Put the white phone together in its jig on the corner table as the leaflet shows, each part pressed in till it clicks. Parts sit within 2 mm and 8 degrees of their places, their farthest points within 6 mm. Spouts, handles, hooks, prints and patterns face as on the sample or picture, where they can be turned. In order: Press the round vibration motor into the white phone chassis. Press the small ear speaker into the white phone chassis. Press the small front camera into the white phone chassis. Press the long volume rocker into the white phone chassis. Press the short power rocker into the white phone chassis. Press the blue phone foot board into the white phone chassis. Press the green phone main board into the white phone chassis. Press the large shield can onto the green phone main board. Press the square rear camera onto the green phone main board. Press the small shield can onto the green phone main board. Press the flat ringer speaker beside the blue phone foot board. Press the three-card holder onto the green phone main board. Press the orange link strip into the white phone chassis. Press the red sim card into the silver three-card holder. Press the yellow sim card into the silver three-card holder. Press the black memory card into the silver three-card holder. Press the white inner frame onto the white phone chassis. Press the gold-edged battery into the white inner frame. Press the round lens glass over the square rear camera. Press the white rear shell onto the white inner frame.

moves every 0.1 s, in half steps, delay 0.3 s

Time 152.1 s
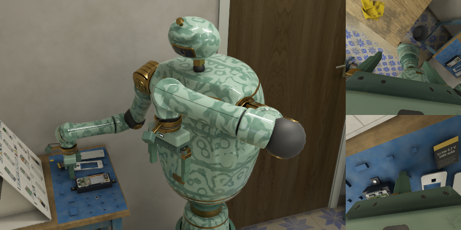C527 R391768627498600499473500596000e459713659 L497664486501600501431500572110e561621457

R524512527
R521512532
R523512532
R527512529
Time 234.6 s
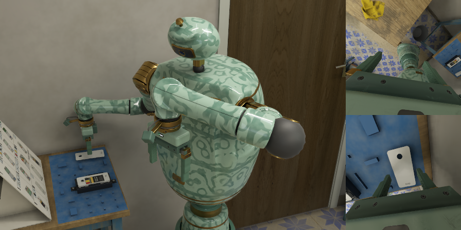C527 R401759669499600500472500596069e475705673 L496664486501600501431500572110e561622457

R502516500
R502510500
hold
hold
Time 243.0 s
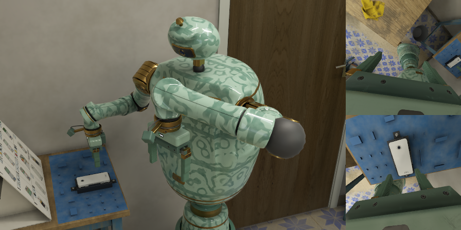C527 R421741616500600500465500594060e462700675 L496664486501600501431500572110e561621457

hold
hold
hold
hold
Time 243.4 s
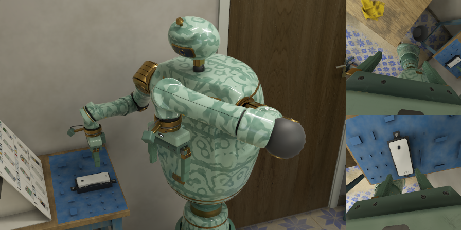C527 R421741616500600500465500594060e462700675 L496664486501600501431500572110e561621457

done
